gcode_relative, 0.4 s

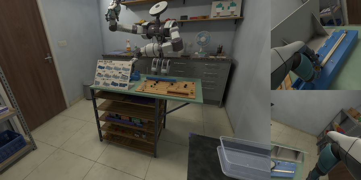R 649 -220 1495, 0 0 -100, 100 0 0, 119, tips 21 -14 152, 30 130 154, 6 130 155. L 626 -13 917, -1 -1 -100, -99 16 0, 19, tips 21 -38 153, 34 -78 155, 9 -78 155. Base. Camera 1834 1044 1395, -70 -58 -41, -63 78 -4

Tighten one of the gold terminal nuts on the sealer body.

T2 G91 G1 X-0.3 Y-0.8 Z-2.4 A0.0 B-0.2 C37.0 S19.6
